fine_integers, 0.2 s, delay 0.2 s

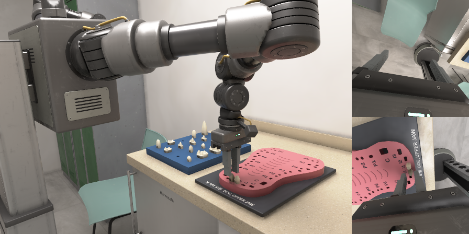R 343 -395 71, 0 0 -100, -100 6 0, 21. L 414 457 268, 0 0 -100, 0 -100 0, 110. Base. Camera -233 -853 400, 62 75 -23, 76 -65 -5
34254,-39471,7069,21482,-22908,57,2102,41364,45671,26815,-31409,25,2,11000,0,0,0

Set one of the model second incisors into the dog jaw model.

36382,-33556,9882,21464,-22898,64,2102,41353,45706,26800,-31411,26,-3,11000,1,0,3
